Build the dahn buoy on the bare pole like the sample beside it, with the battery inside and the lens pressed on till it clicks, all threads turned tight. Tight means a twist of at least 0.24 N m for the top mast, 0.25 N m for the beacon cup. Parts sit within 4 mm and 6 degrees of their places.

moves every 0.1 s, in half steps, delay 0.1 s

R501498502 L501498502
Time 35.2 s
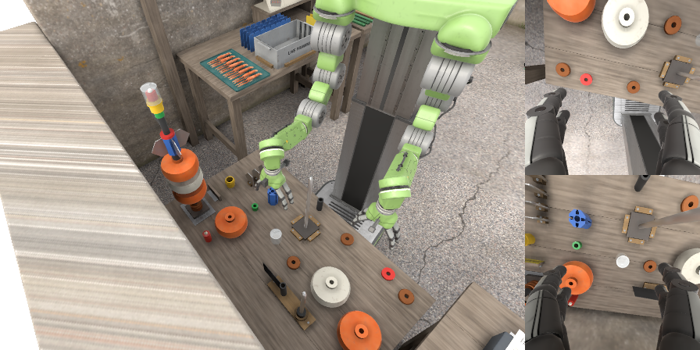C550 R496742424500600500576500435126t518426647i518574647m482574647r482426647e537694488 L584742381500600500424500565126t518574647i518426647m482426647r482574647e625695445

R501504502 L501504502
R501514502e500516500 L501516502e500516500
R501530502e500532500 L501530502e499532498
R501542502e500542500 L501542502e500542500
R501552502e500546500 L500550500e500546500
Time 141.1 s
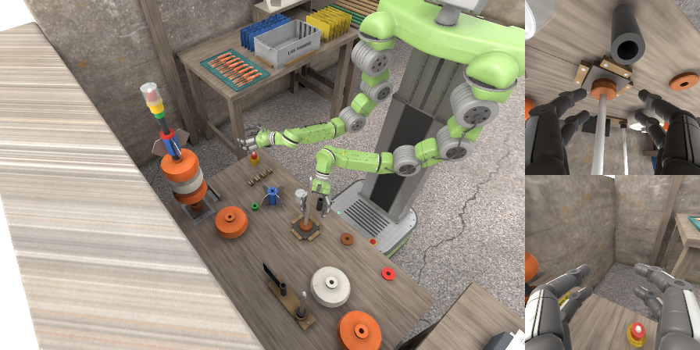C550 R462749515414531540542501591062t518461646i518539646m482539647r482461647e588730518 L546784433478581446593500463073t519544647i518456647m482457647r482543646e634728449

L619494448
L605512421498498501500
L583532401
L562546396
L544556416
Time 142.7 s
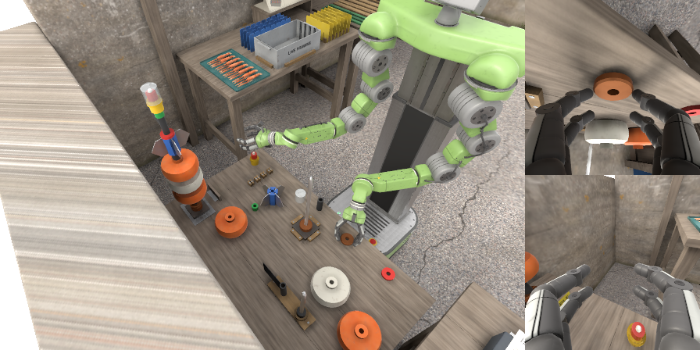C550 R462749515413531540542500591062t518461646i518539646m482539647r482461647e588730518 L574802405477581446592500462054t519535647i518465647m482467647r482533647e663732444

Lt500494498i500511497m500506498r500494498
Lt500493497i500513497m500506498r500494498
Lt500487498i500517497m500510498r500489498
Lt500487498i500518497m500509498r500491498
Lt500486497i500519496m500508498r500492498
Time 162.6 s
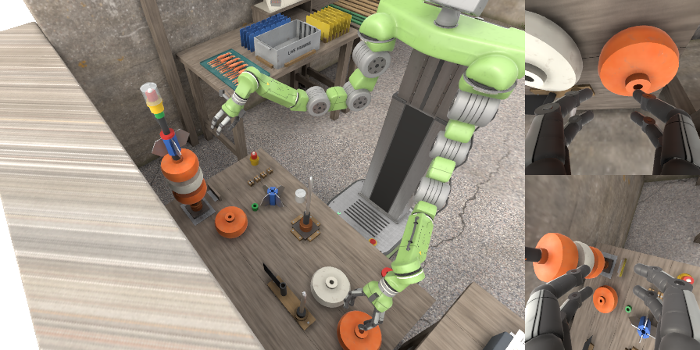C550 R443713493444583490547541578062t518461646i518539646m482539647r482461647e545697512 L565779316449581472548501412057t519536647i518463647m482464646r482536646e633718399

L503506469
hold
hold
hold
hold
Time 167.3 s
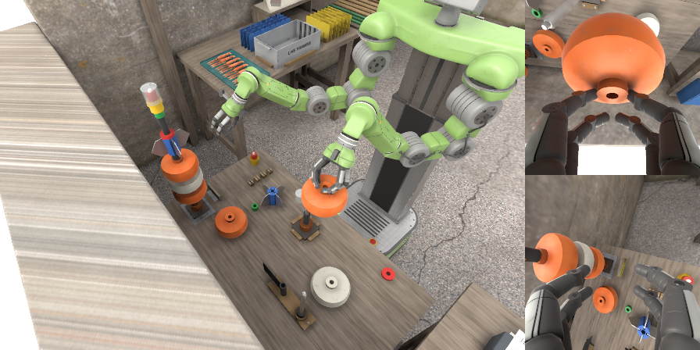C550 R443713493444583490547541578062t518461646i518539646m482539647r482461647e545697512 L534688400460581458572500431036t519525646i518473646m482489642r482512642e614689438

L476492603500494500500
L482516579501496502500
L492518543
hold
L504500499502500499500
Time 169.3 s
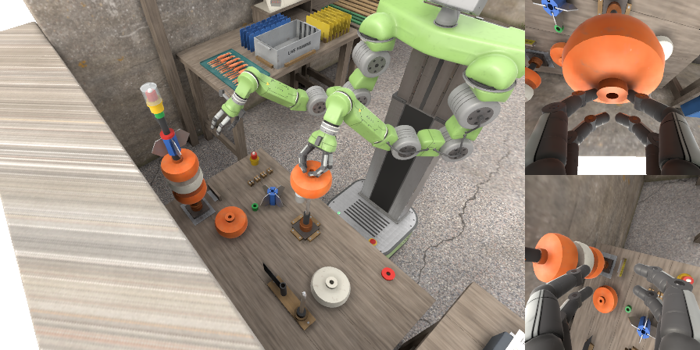C550 R443713493445583490547541578062t518461646i518539646m482539647r482461647e545698512 L529706420462582457575500434036t519525646i518473646m482489642r482512642e616697445

L504620500
L503620501
L503620501
L504612500
L504588500
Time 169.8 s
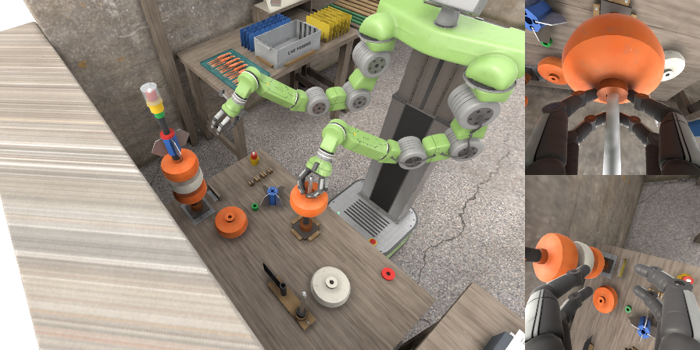C550 R443713493445583490547541578062t518461646i518539646m482539647r482461647e544698512 L529741420462582457575500434036t519525646i518473646m482489642r482512642e627714445

L504558499
L502526499
L503506501
L503498501
hold
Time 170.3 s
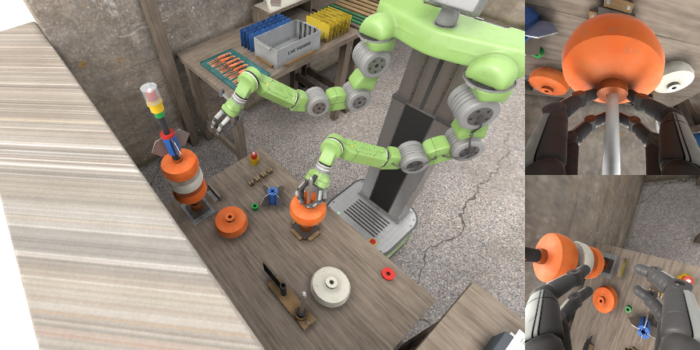C550 R443713493445583490547541578062t518461646i518539646m482539647r482461647e544698512 L529752420462582457575501434036t519525646i518473646m482489642r482512642e629716445

hold
hold
L504496499
hold
hold
hold
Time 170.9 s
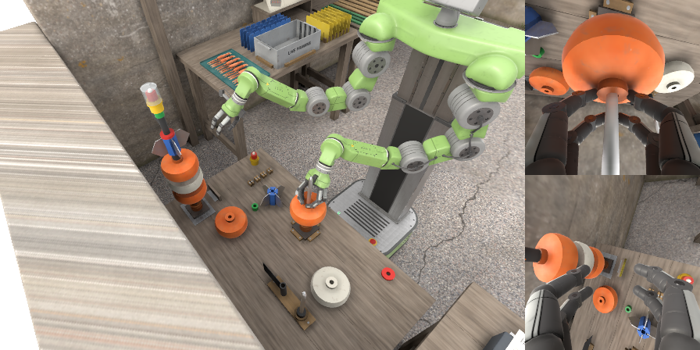C550 R443713493445583490547541578062t518461646i518539646m482539647r482461647e544698512 L529752420462582457575501434036t519525646i518473646m482489642r482512642e629716445

L504500500t500494499i500508498
L504502500t500501500i500501500
L502502499i500499500m500499500r500501500
L502502499t500501500i500499500m500498500r500502500
Lt500502499i500498499m500497500r500503500
L504498500t500503500i500497500m500496501r500504501
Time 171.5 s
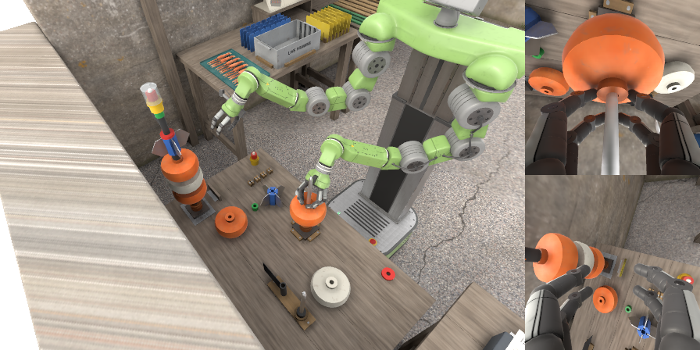C550 R443713493445583490547541578062t518461646i518539646m482539647r482461647e544698512 L529753420462582457575501434040t519527646i518471647m482488642r482513642e629716445

L503496501t500508500i500492500m500484503r500515503
L506492504t500508500i500492500m500481503r500519503
L524480523i500495500m500483503r500517503
L546466545t500502500m500489501
L565460549500504500500m500494501r500505501
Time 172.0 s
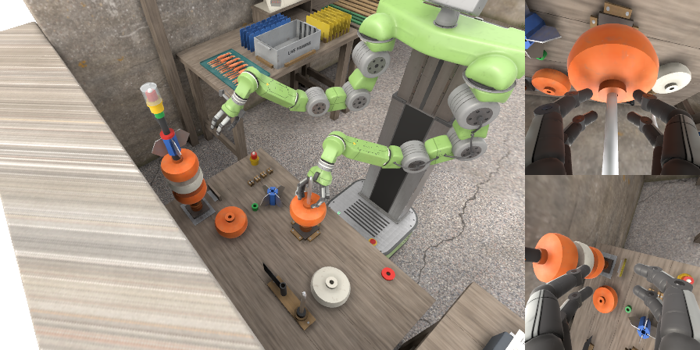C550 R443713493445583490547541578062t518461646i518539646m482539647r482461647e544698512 L532750424462582457575501434057t519536646i518464646m482468646r482532646e631716445

L577464536500510500500
L582480487500516500500r500502500
L578498433500520500500
L559516395500524500500
L539526381500526500500
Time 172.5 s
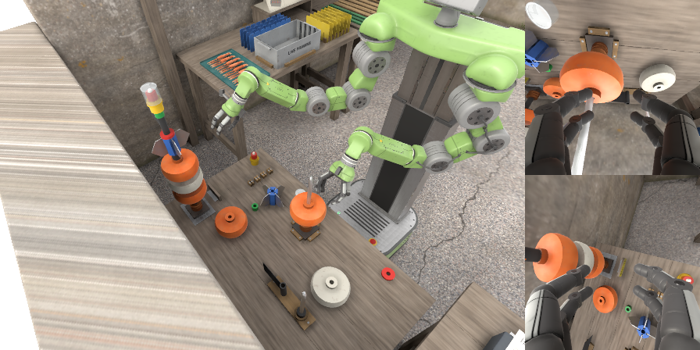C550 R443712493444583490547541578062t518461646i518539646m482539647r482461647e544698512 L552746417455582464563501423057t519536646i518464646m482464646r482536646e654718444

L519536378499528498500
L506546378497528499500
L496554380498528501500
L490558380499528503500
L484560382499528503500
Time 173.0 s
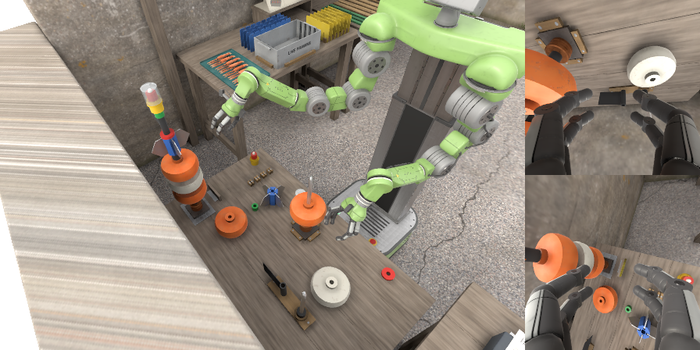C550 R443713493444583490547541578062t518461646i518539646m482539647r482461647e544698512 L553757388448582476543501410057t519536646i518464646m482464646r482536646e653721442

L482564387498526501500
L479568391498524501500
L478570395498524501500
L483566413498520501500
L487556436498514501500
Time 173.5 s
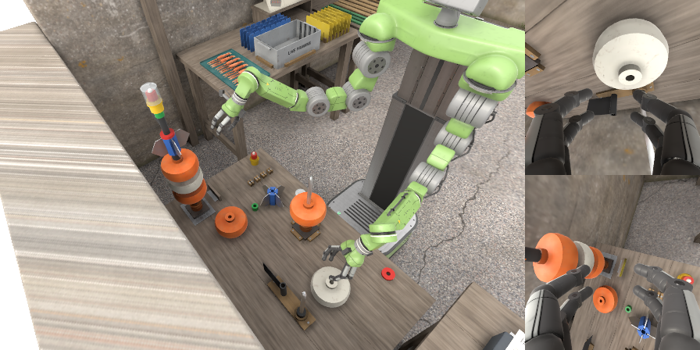C550 R443713493444583490547541578062t518461646i518539646m482539647r482461647e544698512 L547777357442581490519501402057t519536646i518464646m482464646r482536646e636723421

L493532469
L499510492
R503498503 L501500502
L501498502500500500500
hold
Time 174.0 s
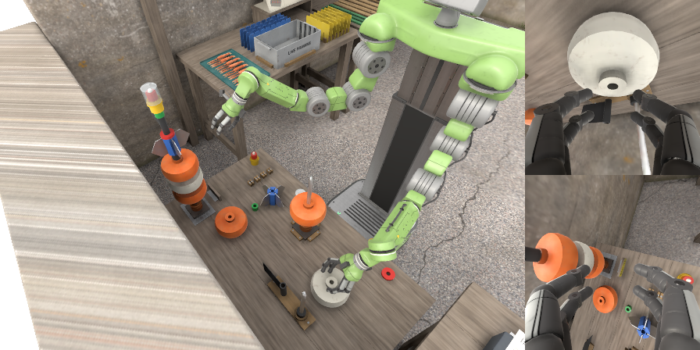C550 R443713493444583490547541578062t518461646i518539646m482539647r482461647e545698512 L546781353442581491516500401057t519536646i518464646m482464646r482536646e633723417

hold
hold
hold
L501498502
hold
L501500502
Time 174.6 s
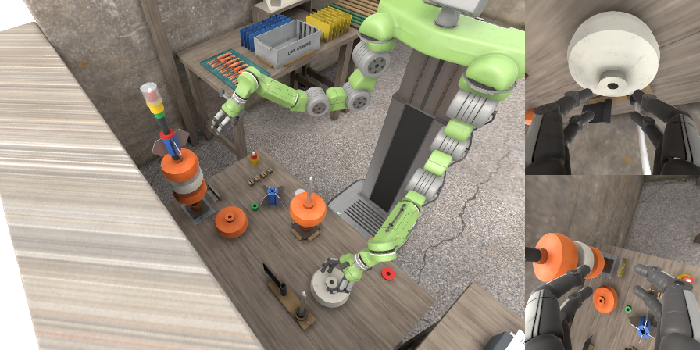C550 R443713493444583490547541578062t518461646i518539646m482539647r482461647e544698512 L546781353442581491516500401057t519536646i518464646m482464646r482536646e633723417

hold
hold
hold
L500510500500504500500t500495500i500505500m500505500r500495500
L500522500498506501500t500489500i500511500m500511500r500489500
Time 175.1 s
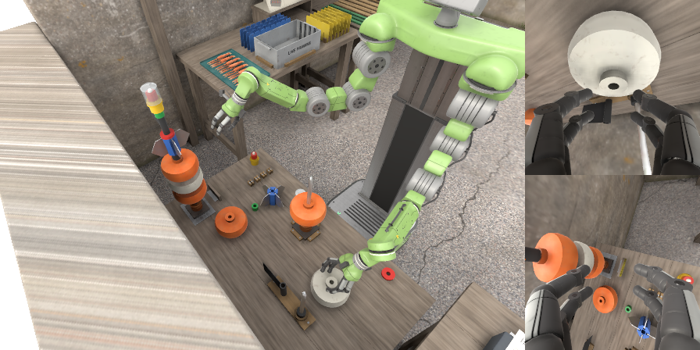C550 R443713493444583490547541578062t518461646i518539646m482539647r482461647e544698512 L546782353442581492515500401055t519535646i518464646m482465646r482536646e633723417

L500524500t500488500i500512500m500512500r500488500
L502516499t500489500i500512500m500511500r500488500
L503508501t500499499i500503499m500503499r500497499
Lt500496498i500509497m500506498r500495498
Lt500492497i500515495m500510496r500491496
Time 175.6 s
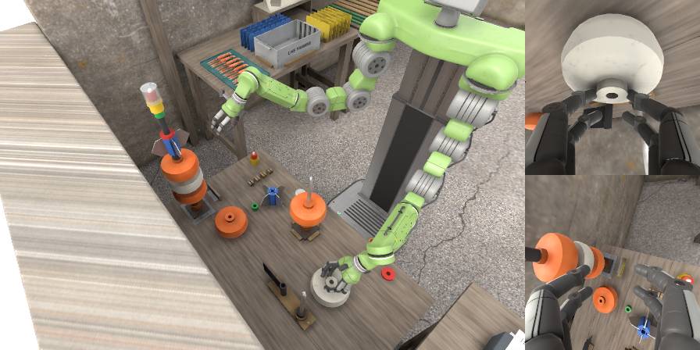C550 R443713493444583490547541578062t518461646i518539646m482539647r482461647e544698512 L546786353442581492513500401038t519527646i518473646m482478646r482523645e632723416

Li500513496
Lt500488498i500515497m500508498r500491498
Lt500488497i500515496
Lr500497500
Li500516496
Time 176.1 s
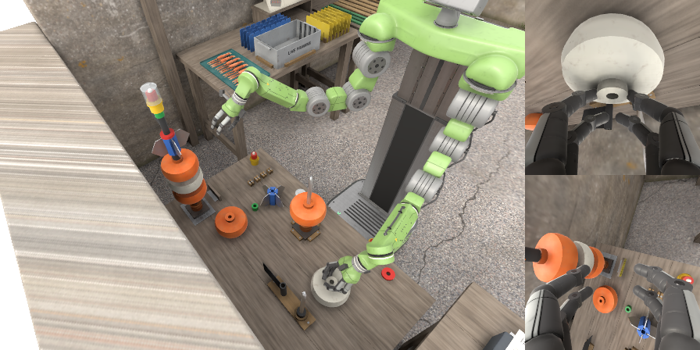C550 R443713493444583490547541578062t518461646i518539646m482539647r482461647e544698512 L546786353442581492513500401036t518525646i518473646m482488643r482512642e632723416

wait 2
L501474504500498500500
L502442510500494500500
L498404524500488500500
L498384541500484500500
L495372551500482500500
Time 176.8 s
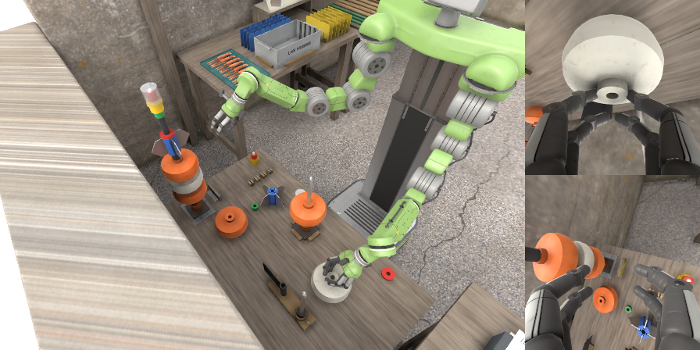C550 R443713493445583490547541578062t518461646i518539646m482539647r482461647e544698512 L546775356442581489518500402036t519525646i518473646m482489642r482511643e634722420

L495370555500480500500
L493372556502480499500
L491374557502480499500
L490374559500478500500
L491376561500476500500
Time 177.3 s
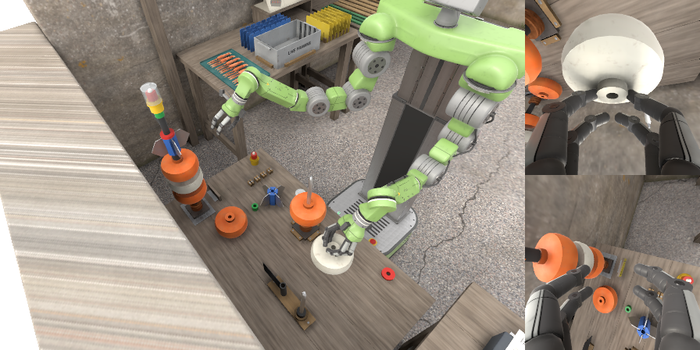C550 R443713493445583490547541578062t518461646i518539646m482539647r482461647e544698512 L544738371446581477538499407036t519525646i518473646m482489642r482511643e636713429

L489376562502476499500
L485376563502478499500
L483378568500478500500
L479382572500476500500
L475386577502476499500
